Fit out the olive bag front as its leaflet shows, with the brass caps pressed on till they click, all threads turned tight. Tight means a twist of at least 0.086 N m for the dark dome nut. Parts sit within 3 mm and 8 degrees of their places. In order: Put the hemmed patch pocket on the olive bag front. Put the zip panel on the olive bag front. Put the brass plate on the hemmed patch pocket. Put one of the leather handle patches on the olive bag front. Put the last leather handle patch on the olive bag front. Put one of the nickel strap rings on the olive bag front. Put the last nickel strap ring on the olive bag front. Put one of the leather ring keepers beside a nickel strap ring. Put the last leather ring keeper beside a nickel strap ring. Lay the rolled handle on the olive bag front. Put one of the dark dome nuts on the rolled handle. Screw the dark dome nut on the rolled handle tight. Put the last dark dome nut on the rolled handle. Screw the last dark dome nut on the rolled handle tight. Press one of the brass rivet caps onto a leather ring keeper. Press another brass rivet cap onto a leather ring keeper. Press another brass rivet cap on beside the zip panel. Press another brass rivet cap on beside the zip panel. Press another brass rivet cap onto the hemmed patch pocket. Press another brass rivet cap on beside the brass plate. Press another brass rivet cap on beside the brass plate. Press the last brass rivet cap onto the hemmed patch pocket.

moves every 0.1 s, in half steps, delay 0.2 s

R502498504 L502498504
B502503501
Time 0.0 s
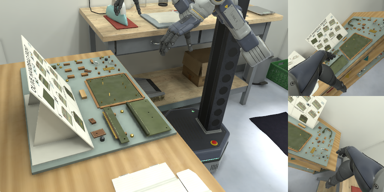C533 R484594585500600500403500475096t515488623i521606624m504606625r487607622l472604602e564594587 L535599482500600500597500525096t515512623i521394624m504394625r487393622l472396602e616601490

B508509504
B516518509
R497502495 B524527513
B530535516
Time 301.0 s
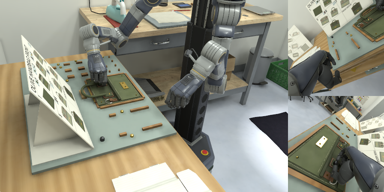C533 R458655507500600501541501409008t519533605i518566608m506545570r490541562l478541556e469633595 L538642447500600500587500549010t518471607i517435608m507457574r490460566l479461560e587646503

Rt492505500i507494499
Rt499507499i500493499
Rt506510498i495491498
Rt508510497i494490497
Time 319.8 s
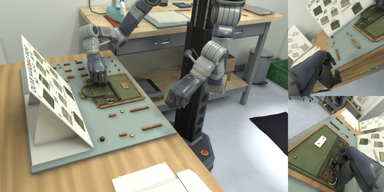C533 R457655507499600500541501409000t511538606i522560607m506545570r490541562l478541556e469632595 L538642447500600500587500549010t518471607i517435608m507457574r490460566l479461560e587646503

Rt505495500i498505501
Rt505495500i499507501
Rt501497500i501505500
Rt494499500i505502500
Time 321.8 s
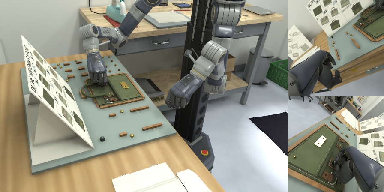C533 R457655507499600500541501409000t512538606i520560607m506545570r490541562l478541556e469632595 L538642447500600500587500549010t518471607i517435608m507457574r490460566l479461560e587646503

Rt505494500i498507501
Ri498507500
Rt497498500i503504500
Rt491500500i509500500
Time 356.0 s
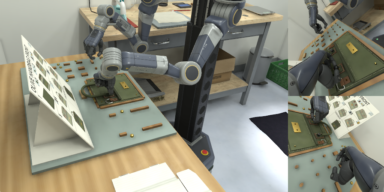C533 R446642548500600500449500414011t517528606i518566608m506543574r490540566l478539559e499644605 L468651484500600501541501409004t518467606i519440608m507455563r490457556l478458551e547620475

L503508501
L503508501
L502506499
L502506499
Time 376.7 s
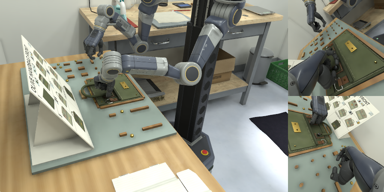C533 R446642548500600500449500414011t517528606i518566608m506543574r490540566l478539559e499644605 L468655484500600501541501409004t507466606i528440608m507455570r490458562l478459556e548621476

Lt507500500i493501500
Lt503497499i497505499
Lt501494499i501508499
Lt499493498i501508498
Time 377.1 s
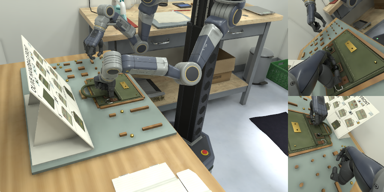C533 R446642548500600500449500414011t517528606i518566608m506543574r490540566l478539559e499644605 L468655484500600501541501409008t519469606i518437608m507455570r490458562l478459556e548621476

Lt499494499
Lt498495499i501506498
Lt498494498i503506497
Lt497494498
Lt497493498i504507497
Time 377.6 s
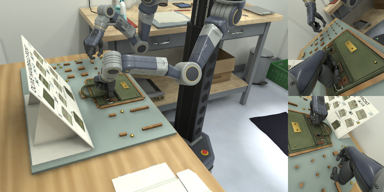C533 R446642548500600500449500414011t517528606i518566608m506543574r490540566l478539559e499644605 L468654484500600501541501409004t517467607i518440608m507455570r490458562l478459556e548621476

Lt497493498
Lt497493498i502508498
Lt499492498i501508498
Lt497498500i502503500
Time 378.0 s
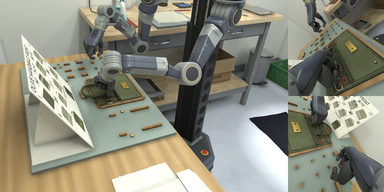C533 R446642548500600500449500414011t517528606i518566608m506543574r490540566l478539559e499644605 L468654484500600501541501409003t512466607i524441608m507455570r490458562l478459556e548620476

Lt497500500i503500499
Lt497502499i503497499
Lt499503499i502497499
Lt503503500i497496500
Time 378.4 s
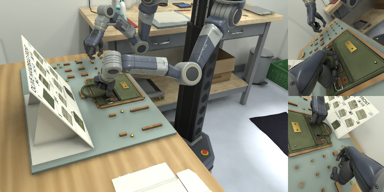C533 R446642548500600500449500414011t517528606i518566608m506543574r490540566l478539559e499644605 L469654485500600501541501409001t508464607i527443609m507455570r490458562l478459556e548621476

Lt508503500i492495500
Lt511503500i489496500
Lt509501500i492499500
Lt505499499i496503499
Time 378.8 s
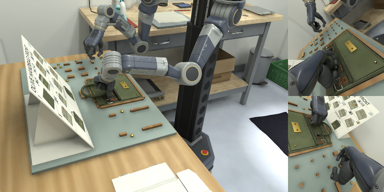C533 R446642548500600500449500414011t517528606i518566608m506543574r490540566l478539559e499644605 L468655484500600501541501409007t512468606i524437608m507455570r490458562l478459556e548621476

Lt502495499i500507499
Lt500493498i501509498
Lt499494499
Lt498495499i501506498
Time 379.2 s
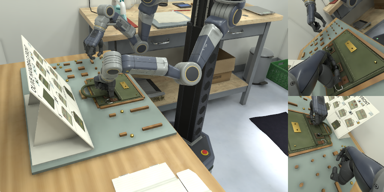C533 R446642548500600500449500414011t517528606i518566608m506543574r490540566l478539559e499644605 L468655484500600501541501409005t519467606i518439608m507455570r490458562l478459556e548621476

Li502506497
Lt497494498i503506497
Lt497494498i504507497
Lt496493498i504507497
Lt497493498i503508497
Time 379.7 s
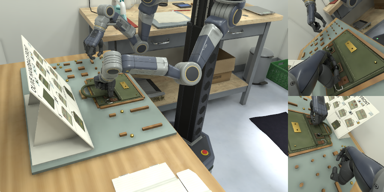C533 R446642548500600500449500414011t517528606i518566608m506543574r490540566l478539559e499644605 L468654485500600501541501409004t516467607i520440608m507455570r490458562l478459556e548621476

Lt498492498
hold
Lt498499500i502501500
Lt496502500i503498500
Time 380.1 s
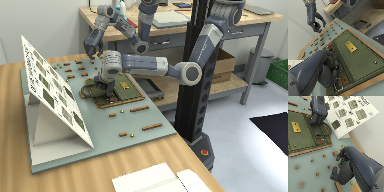C533 R446642548500600500449500414011t517528606i518566608m506543574r490540566l478539559e499644605 L469654484500600501541501409001t510465607i526442608m507455570r490458562l478459556e548621476

hold
Lt500503499i499496499
Lt507503499i494495499
Lt511503500i490496500
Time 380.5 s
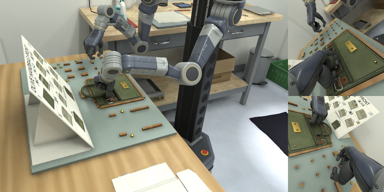C533 R446642548500600500449500414011t517528606i518566608m506543574r490540566l478539559e499644605 L468655484500600501541501409003t507466607i529441608m507455570r490458562l478459556e548621476

Lt511503500i491497500
Lt507500500i495501500
Lt503496499i499506499
Lt500493498i500509498
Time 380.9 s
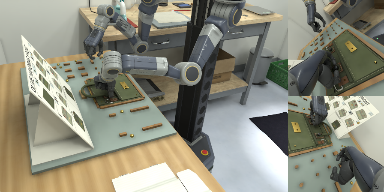C533 R446642548500600500449500414011t517528606i518566608m506543574r490540566l478539559e499644605 L468655484500600501541501409009t518469606i519436608m507455570r490458562l478459556e548621476

Lt499494498i501508498
Lt498495499
Li502506498
Lt497494498
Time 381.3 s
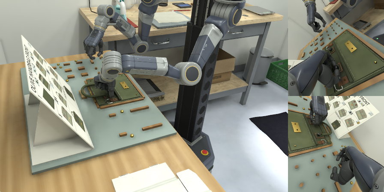C533 R446642548500600500449500414011t517528606i518566608m506543574r490540566l478539559e499644605 L468654485500600501541501409005t519467606i518440608m507455570r490458562l478459556e548621476

Lt496494498i503506498
Lt496493498i503507497
Lt496493498i503507497
Lt497492498i502508497
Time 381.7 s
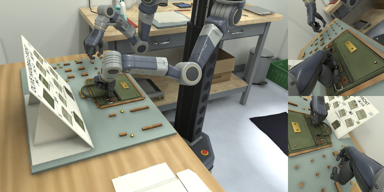C533 R446642548500600500449500414011t517528606i518566608m506543574r490540566l478539559e499644605 L469654485500600501541501409004t515466607i521440609m507455570r490458562l478459556e548621476

Li501508497
Lt497498499i502503499
Lt497501499i503500499
Lt497502500i503497500
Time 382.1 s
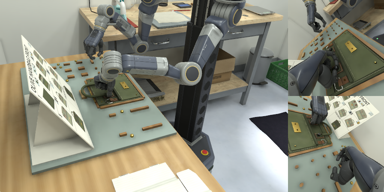C533 R446642548500600500449500414011t517528606i518566608m506543574r490540566l478539559e499644605 L469654485500600501541501409001t510464607i527442609m507455570r490458562l478459556e548621476

Lt499503500i501496500
Lt504503500i496495500
Lt509504500i491496500
Lt512503500i490497500
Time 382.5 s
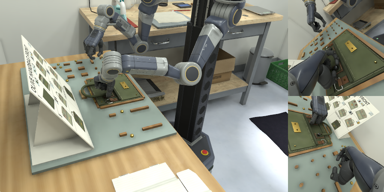C533 R446642548500600500449500414011t517528606i518566608m506543574r490540566l478539559e499644605 L468655484500600501541501409004t507466606i529440608m507455570r490458562l478459556e548621476

Lt509501500i493500500
Lt504497499i497504499
Lt501494499i500507498
Lt500493499i501508498
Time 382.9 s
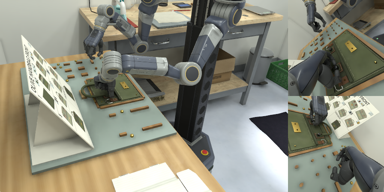C533 R446642548500600500449500414011t517528606i518566608m506543574r490540566l478539559e499644605 L468655484500600501541501409009t518469606i519436608m507455570r490458562l478459556e548621476

Lt499494499
Lt498495498
Lt497495498i502506498
Lt496494497i503506497
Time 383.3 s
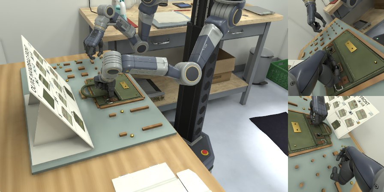C533 R446642548500600500449500414011t517528606i518566608m506543574r490540566l478539559e499644605 L468654484500600501541501409004t519467607i518440608m507455570r490458562l478459556e548621476

Lt496494498i503507497
Lt496493498i503507497
Lt497493498i502508497
Lt498492498i502508497
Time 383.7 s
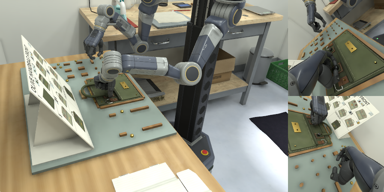C533 R446642548500600500449500414011t517528606i518566608m506543574r490540566l478539559e499644605 L469654485500600501541501409004t514466606i522440609m507455570r490458562l478459556e548621476

hold
Lt497499500i502501499
Lt496502500i502498500
Lt497503500i502497500
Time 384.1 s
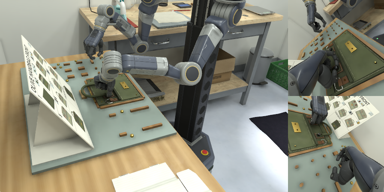C533 R446642548500600500449500414011t517528606i518566608m506543574r490540566l478539559e499644605 L469654484500600501541501409000t509464607i527443608m507455570r490458562l478459556e548621476

Lt502504500i499496500
Lt508503500i494495500
Lt512503500i490496500
Lt510501499i491498499
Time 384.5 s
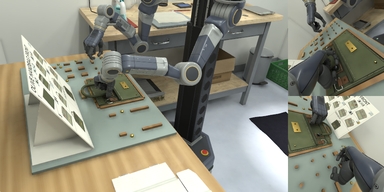C533 R446642548500600500449500414011t517528606i518566608m506543574r490540566l478539559e499644605 L468655484500600501541501409005t508467606i528439608m507455570r490458562l478459556e548621476

Lt506499499i495502499
Lt502496499i499506499
Lt500493499i501508499
Lt499494499i501507498
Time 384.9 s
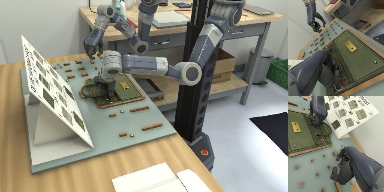C533 R446642548500600500449500414011t517528606i518566608m506543574r490540566l478539559e499644605 L468655484500600501541501409007t519469606i518437607m507455570r490458562l478459556e548621476

Lt498495499
Lt498495498i502506497
Lt497494498
Lt497494498i504507498
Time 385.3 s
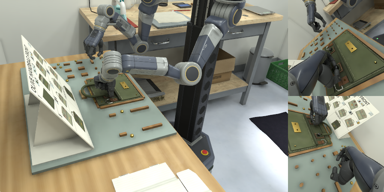C533 R446642548500600500449500414011t517528606i518566608m506543574r490540566l478539559e499644605 L468654484500600501541501409004t518467607i518440608m507455570r490458562l478459556e548621476

Lt496493498
Lt497493498i503508498
Lt497492498
hold
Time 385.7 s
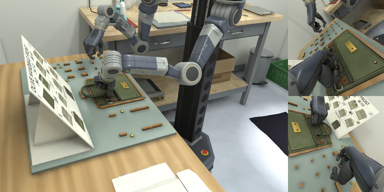C533 R446642548500600500449500414011t517528606i518566608m506543574r490540566l478539559e499644605 L468654485500600501541501409003t513466607i523441609m507455570r490458562l478459556e548621476

Lt497498500i502502499
Lt496501499i503499499
Lt496502499i503498499
Lt500503499i500496499
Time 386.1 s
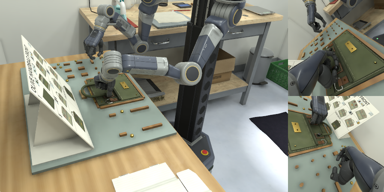C533 R446642548500600500449500414011t517528606i518566608m506543574r490540566l478539559e499644605 L469654484500600501541501409001t509464607i527443609m507455570r490458562l478459556e548621476

Lt506503500i496495500
Lt511503500i491495500
Lt511503500i490497500
Lt507501500i493501500
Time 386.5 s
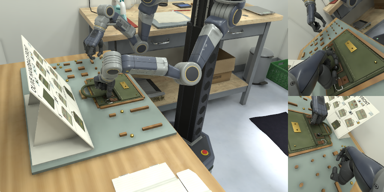C533 R446642548500600500449500414011t517528606i518566608m506543574r490540566l478539559e499644605 L468655484500600501541501409006t510467606i526438608m507455570r490458562l478459556e548621476

Lt503497499i497505499
Lt501494499i501508498
Lt499493499i501508498
hold
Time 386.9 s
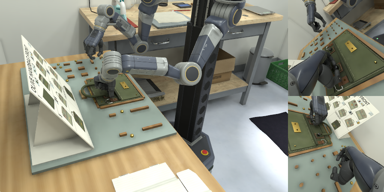C533 R446642548500600500449500414011t517528606i518566608m506543574r490540566l478539559e499644605 L468655484500600501541501409006t519468606i518438608m507455570r490458562l478459556e548621476

Lt498495498i501506498
Lt498494498i503506498
Lt497494498
Lt497494498i504507497
Lt497493498
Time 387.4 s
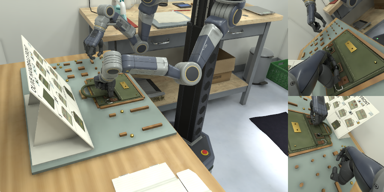C533 R446642548500600500449500414011t517528606i518566608m506543574r490540566l478539559e499644605 L468654484500600501541501409004t517467606i520440609m507455570r490458562l478459556e548620476

Lt497492498i502508497
Li501508497
Lt497498500i502503499
Lt497500500i503500499
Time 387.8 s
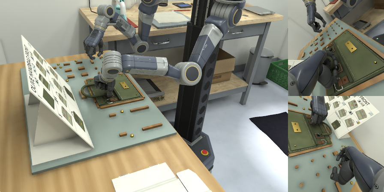C533 R446642548500600500449500414011t517528606i518566608m506543574r490540566l478539559e499644605 L469654484500600501541501409002t511465606i525441609m507455570r490458562l478459556e548620476

Lt497502500i503497500
Lt499503500i502497500
Lt503503500i497496500
Lt508504499i492496499
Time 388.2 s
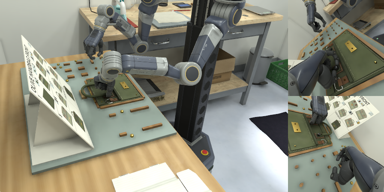C533 R446642548500600500449500414011t517528606i518566608m506543574r490540566l478539559e499644605 L468655484500600501541501409002t507465607i529441608m507455570r490458562l478459556e548621476

Lt511503500i489496500
Lt509501500i492499500
Lt505498500i496503500
Lt502495499i500507499
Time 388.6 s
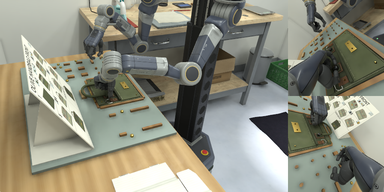C533 R446642548500600500449500414011t517528606i518566608m506543574r490540566l478539559e499644605 L468655484500600501541501409009t516469606i520436608m507455570r490458562l478459556e548621476

Lt500493498i501508498
Lt499494498i501507498
Lt498495498
Lt498495498i502506497
Lt497494498i503506497
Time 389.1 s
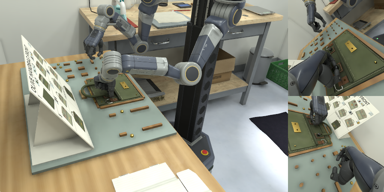C533 R446642548500600500449500414011t517528606i518566608m506543574r490540566l478539559e499644605 L468654485500600501541501409004t518467606i518440608m507455570r490458562l478459556e548621476

Lt497494498i504507497
Lt496493498
Lt497493498i503508497
Lt498492498
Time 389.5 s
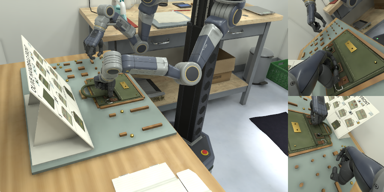C533 R446642548500600500449500414011t517528606i518566608m506543574r490540566l478539559e499644605 L468654484500600501541501409004t515466606i522440609m507455570r490458562l478459556e548621476

Lt499492498
Lt497499500i502501499
Lt496502500i503498500
hold
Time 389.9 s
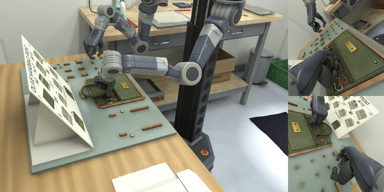C533 R446642548500600500449500414011t517528606i518566608m506543574r490540566l478539559e499644605 L469654484500600501541501409001t510464607i526442609m507455570r490458562l478459556e548621476

Lt501503500i499496500
Lt507503499i494495499
Lt511503499i490496499
Lt511503500i491497500
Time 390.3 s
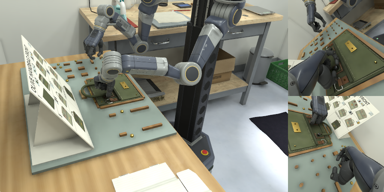C533 R446642548500600500449500414011t517528606i518566608m506543574r490540566l478539559e499644605 L468655484500600501541501409004t508467606i528439608m507455570r490458562l478459556e548621476

Lt506500500i494502500
Lt502497499i498506499
Lt500493498i500509498
Lt499494499i501507498
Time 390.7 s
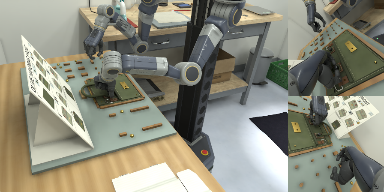C533 R446642548500600500449500414011t517528606i518566608m506543574r490540566l478539559e499644605 L468655484500600501541501409008t519469606i518437608m507455570r490458562l478459556e548621476

Li501506498
Lt498495499i502506498
Lt498494498i503506498
Lt497494498i504506498
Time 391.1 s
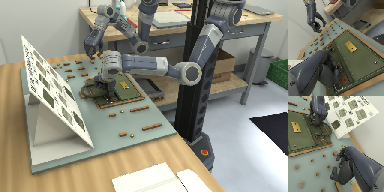C533 R446642548500600500449500414011t517528606i518566608m506543574r490540566l478539559e499644605 L468654485500600501541501409004t518467606i518440608m507455570r490458562l478459556e548621476

Lt496493498i503507497
Lt496493498i502507497
Lt497492498i501508497
Li501508497
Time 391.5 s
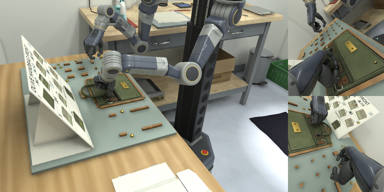C533 R446642548500600500449500414011t517528606i518566608m506543574r490540566l478539559e499644605 L468654484500600501541501409003t514466607i523440609m507455570r490458562l478459556e548620476

Lt497498499i502503499
Lt497501499i503499499
Lt496502500i502497500
Lt499503500i501496500
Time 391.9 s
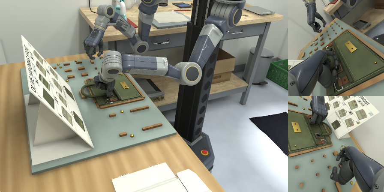C533 R446642548500600500449500414011t517528606i518566608m506543574r490540566l478539559e499644605 L469654484500600501541501409000t509464606i527443608m507455570r490458562l478459556e548620476

Lt504503500i496495500
Lt510504500i492496500
Lt512503500i490497500
Lt509501500i493500500
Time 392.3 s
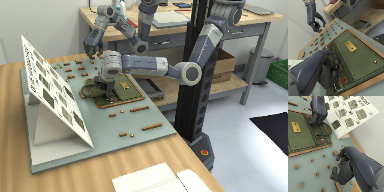C533 R446642548500600500449500414011t517528606i518566608m506543574r490540566l478539559e499644605 L468655484500600501541501409006t509467606i527438608m507455570r490458562l478459556e548621476

Lt504497499i497504499
Lt501494499i500507498
Lt500493498i501508498
Lt499495499
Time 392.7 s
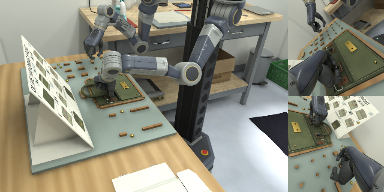C533 R446642548500600500449500414011t517528606i518566608m506543574r490540566l478539559e499644605 L468655484500600501541501409006t519468606i518438608m507455570r490458562l478459556e548621476

Lt498495498
Lt497495498i502506498
Lt496494498i503506498
Lt496494498i503507497
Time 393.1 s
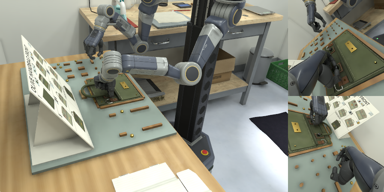C533 R446642548500600500449500414011t517528606i518566608m506543574r490540566l478539559e499644605 L468654485500600501541501409004t518467606i519440608m507455570r490458562l478459556e548621476

Lt496493498i503507497
Lt497492498i502507497
Lt498492498i502508497
hold
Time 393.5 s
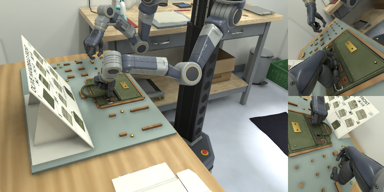C533 R446642548500600500449500414011t517528606i518566608m506543574r490540566l478539559e499644605 L469654485500600501541501409003t513466606i524441608m507455570r490458562l478459556e548621476

Lt497500500i502501500
Lt496502500i502497500
Lt497503500
Lt502503500i498495500
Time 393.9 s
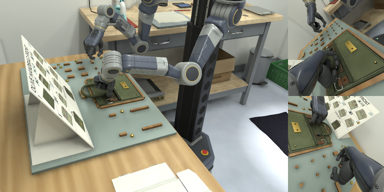C533 R446642548500600500449500414011t517528606i518566608m506543574r490540566l478539559e499644605 L469654484500600501541501409000t509464606i528443608m507455570r490458562l478459556e548620476

Lt508503500i493495500
Lt512503500i490496500
Li492499499
Lt505499499i495503499
